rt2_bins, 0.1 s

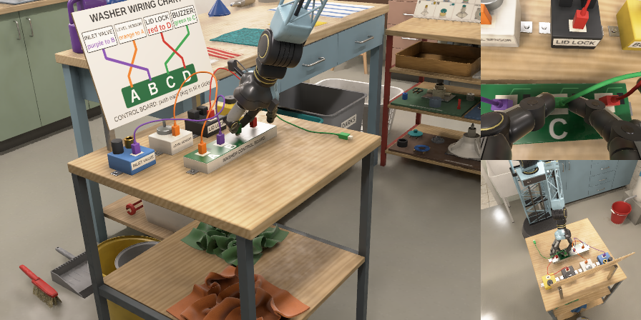R 892 -41 63, 56 -15 -81, -14 -99 9, 11, tips 0 -18 175, 30 97 175, 0 17 177, -30 100 175. Base. Camera 40 1140 619, 53 -74 -41, -82 -57 -5

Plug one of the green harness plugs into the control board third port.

0 128 128 127 128 128 128 255 128 128 128 128 128 128 128 128 128 128 128 128 128 128 128
